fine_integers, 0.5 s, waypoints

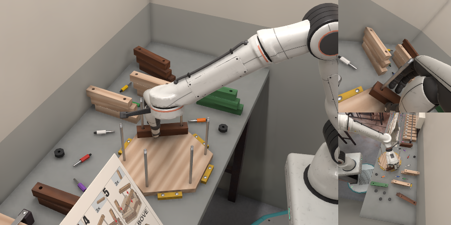R 618 -97 53, 3 -14 -99, 27 -95 14, 35, tips 21 39 176, 33 95 178, 8 94 178, -14 60 80, -31 58 73. Base. Camera 424 879 969, 11 -75 -65, -99 -15 0
61762,-9653,5341,29731,4182,235,3485,2069,3865,17628,3288,9529,17750,829,9430,17792,-1443,6043,8048,-3102,5843,7311,0,0,0

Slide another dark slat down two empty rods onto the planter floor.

62226,-8902,17253,29687,4583,201,4575,2080,3232,17627,3388,9929,17750,931,10007,17797,-1424,5719,9126,-3060,5570,8263,-10,14,1
